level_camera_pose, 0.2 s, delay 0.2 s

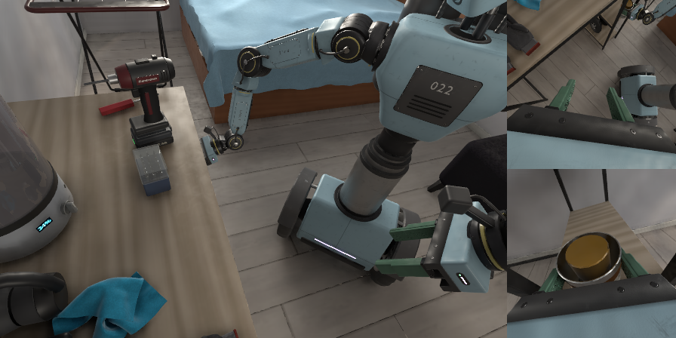R -193 811 752, -89 33 -30, -31 2 95, 84. L 256 388 196, -43 85 31, 60 1 80, 59. Camera 1276, 7 74 67, 100 -9 0
R452703438411533470469502595084 L564597299457585531560501580059

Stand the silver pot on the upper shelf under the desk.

R437704435411534470469502595074
